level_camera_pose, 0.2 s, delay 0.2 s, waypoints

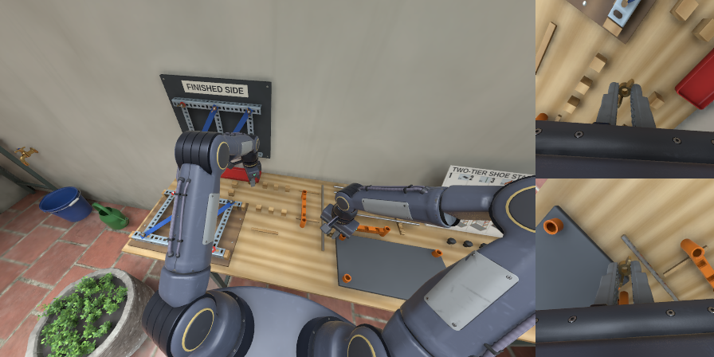R 239 630 307, 1 100 0, -69 0 72, 14. L -74 630 563, 0 100 -1, -33 1 94, 14. Base. Camera 1593, 0 73 68, 100 0 0
R560658327501600500431500572014 L481657391500600499467501594014 B500500500

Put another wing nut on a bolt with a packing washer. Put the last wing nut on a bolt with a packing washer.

R546658323500600500406500535000 L480658393500600500449500586000
